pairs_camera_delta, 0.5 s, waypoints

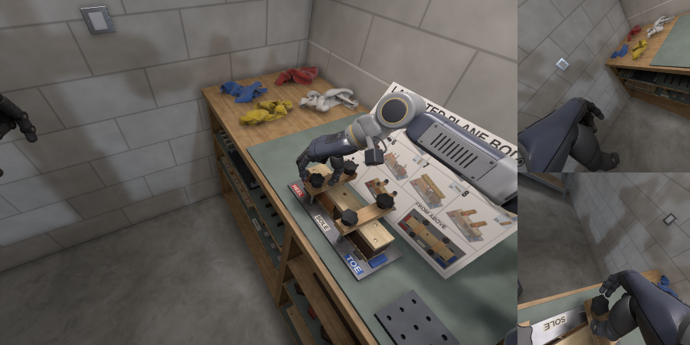R 149 13 614, 1 70 71, -93 -26 26, 49, tips 15 15 124, 24 79 125, 6 79 125, -10 41 64, -22 40 58. L -383 -33 381, 0 69 72, 0 72 -69, 44, tips 15 -6 124, 15 -87 125, 6 -44 74, -10 -40 66, -21 -39 59. Base. Head 0 46. Camera 593, 0 -69 -72

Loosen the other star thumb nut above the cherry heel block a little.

R: position x=-1 y=+0 z=+0 rotation rx=+0.0 ry=+33.5 rz=+34.9 grip=-1 thumb thumb_x=+0 thumb_y=+0 thumb_z=+0 index index_x=+0 index_y=+0 index_z=+0 middle middle_x=+0 middle_y=+0 middle_z=+0 ring ring_x=+0 ring_y=-1 ring_z=+1 little little_x=+1 little_y=-1 little_z=+2 | L: position x=-1 y=+0 z=+1 index index_x=+0 index_y=+0 index_z=+0 middle middle_x=+0 middle_y=+0 middle_z=+0 ring ring_x=+0 ring_y=+0 ring_z=+0 little little_x=+0 little_y=+0 little_z=+0 | base forward=+0 left=+0 turn_left=+0.0
